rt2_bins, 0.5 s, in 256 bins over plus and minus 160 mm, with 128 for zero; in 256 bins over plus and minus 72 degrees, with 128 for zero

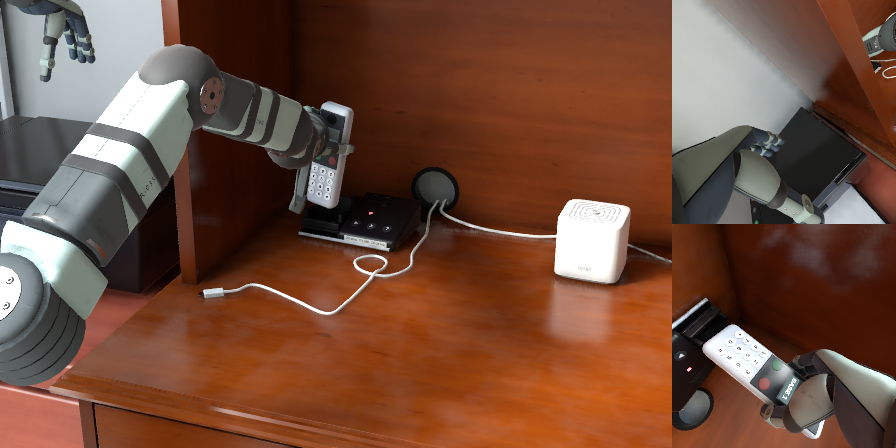R 766 -267 168, 82 -43 -38, 51 85 15, 32, tips 13 17 104, 18 65 105, 4 59 104, -10 62 101. L 556 40 311, 0 0 -100, -100 0 0, 81, tips 13 10 103, 18 -89 104, 3 -89 105, -11 -90 102. Camera -675 -828 706, 85 34 -40, 36 -93 -1

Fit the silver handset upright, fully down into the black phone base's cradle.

0 134 131 129 128 127 130 201 128 128 128 128 128 128 128 128 128 128 128 128 128 128 128 128 128 128 0 128 128 128 128 128 128 128 128 128 128 128 128
